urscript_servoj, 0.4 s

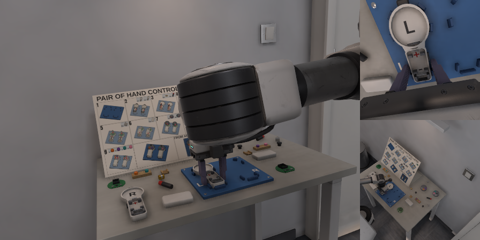R joints -100 88 102 126 98 82 -27, 547 230 24, 0 -1 -100, 1 -100 1, 49. Torso joints 594. Base. Camera -54 492 361, 93 -28 -23, -31 -95 -9
servoj([-1.7370, 1.5373, 1.7747, 2.1908, 1.7110, 1.4268, -0.4778])
rq_move(141)
set_torso([0.594])
set_base([0.000, 0.000, 0.0000])

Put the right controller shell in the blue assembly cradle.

servoj([-1.7403, 1.5503, 1.7536, 2.1981, 1.6898, 1.4358, -0.4784])
rq_move(153)
